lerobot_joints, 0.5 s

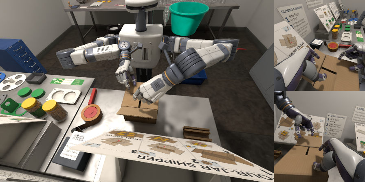R joints 101 28 -82 138 -146 100 -56, 470 5 176, 54 43 -73, 84 -27 46, 30, tips 16 17 124, 15 79 125, 6 43 74, -10 40 66, -22 39 60. L joints 116 39 -94 80 132 -66 3, 563 76 228, -28 -32 -91, -68 73 -4, 41, tips 15 -9 125, 15 -85 125, 6 -44 75, -10 -40 66, -22 -39 60. Torso joints 445. Base. Camera 883 122 635, -63 -14 -76, -16 99 -5
{"right_j1.pos": 101.4, "right_j2.pos": 28.2, "right_j3.pos": -82.1, "right_j4.pos": 138.0, "right_j5.pos": -145.7, "right_j6.pos": 99.9, "right_j7.pos": -56.2, "right_grip.pos": 31, "right_thumb_x.pos": 15.7, "right_thumb_y.pos": 16.8, "right_thumb_z.pos": 123.9, "right_index_x.pos": 15.1, "right_index_y.pos": 79.3, "right_index_z.pos": 125.5, "right_middle_x.pos": 5.8, "right_middle_y.pos": 43.5, "right_middle_z.pos": 73.9, "right_ring_x.pos": -10.2, "right_ring_y.pos": 39.8, "right_ring_z.pos": 65.6, "right_little_x.pos": -21.8, "right_little_y.pos": 38.7, "right_little_z.pos": 59.5, "left_j1.pos": 115.9, "left_j2.pos": 38.5, "left_j3.pos": -94.4, "left_j4.pos": 80.5, "left_j5.pos": 132.4, "left_j6.pos": -65.7, "left_j7.pos": 2.7, "left_grip.pos": 42, "left_thumb_x.pos": 14.6, "left_thumb_y.pos": -8.6, "left_thumb_z.pos": 124.8, "left_index_x.pos": 14.9, "left_index_y.pos": -84.7, "left_index_z.pos": 125.5, "left_middle_x.pos": 6.1, "left_middle_y.pos": -43.5, "left_middle_z.pos": 74.7, "left_ring_x.pos": -9.8, "left_ring_y.pos": -40.3, "left_ring_z.pos": 66.3, "left_little_x.pos": -21.5, "left_little_y.pos": -39.4, "left_little_z.pos": 59.9, "t1.pos": 445.2, "forward.pos": 0.0, "left.pos": 0.0, "turn_left.pos": 0.0}

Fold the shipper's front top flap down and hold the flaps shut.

{"right_j1.pos": 101.1, "right_j2.pos": 28.0, "right_j3.pos": -82.5, "right_j4.pos": 138.3, "right_j5.pos": -145.7, "right_j6.pos": 99.9, "right_j7.pos": -56.1, "right_grip.pos": 51, "right_thumb_x.pos": 9.5, "right_thumb_y.pos": -2.5, "right_thumb_z.pos": 123.0, "right_index_x.pos": 14.9, "right_index_y.pos": 78.7, "right_index_z.pos": 125.6, "right_middle_x.pos": 5.8, "right_middle_y.pos": 43.5, "right_middle_z.pos": 73.9, "right_ring_x.pos": -10.3, "right_ring_y.pos": 39.8, "right_ring_z.pos": 65.6, "right_little_x.pos": -21.5, "right_little_y.pos": 38.6, "right_little_z.pos": 59.5, "left_j1.pos": 117.4, "left_j2.pos": 44.2, "left_j3.pos": -98.3, "left_j4.pos": 85.0, "left_j5.pos": 127.4, "left_j6.pos": -54.2, "left_j7.pos": 21.4, "left_grip.pos": 42, "left_thumb_x.pos": 14.7, "left_thumb_y.pos": -8.9, "left_thumb_z.pos": 124.8, "left_index_x.pos": 14.9, "left_index_y.pos": -85.0, "left_index_z.pos": 125.5, "left_middle_x.pos": 6.1, "left_middle_y.pos": -43.5, "left_middle_z.pos": 75.0, "left_ring_x.pos": -9.8, "left_ring_y.pos": -40.3, "left_ring_z.pos": 66.6, "left_little_x.pos": -21.2, "left_little_y.pos": -39.7, "left_little_z.pos": 59.6, "t1.pos": 445.2, "forward.pos": 0.0, "left.pos": 0.0, "turn_left.pos": 0.0}
